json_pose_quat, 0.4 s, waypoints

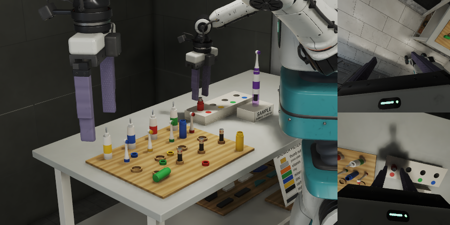R 402 -570 97, 5 -4 -100, -52 -85 1, 47. L 471 422 392, 0 0 -100, 0 -100 0, 128. Base. Camera 178 1340 769, 16 -92 -36, -99 -17 -2
{"right": {"position": [0.402, -0.570, 0.097], "rotation": [0.012, 0.962, -0.269, 0.030], "gripper": 0.047}, "left": {"position": [0.471, 0.422, 0.392], "rotation": [0.000, -1.000, 0.000, 0.000], "gripper": 0.128}, "base": [0.000, 0.000, 0.000]}

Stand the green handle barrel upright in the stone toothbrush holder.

{"right": {"position": [0.407, -0.502, 0.125], "rotation": [-0.036, 0.933, -0.357, -0.003]}, "left": {"position": [0.470, 0.422, 0.392]}}
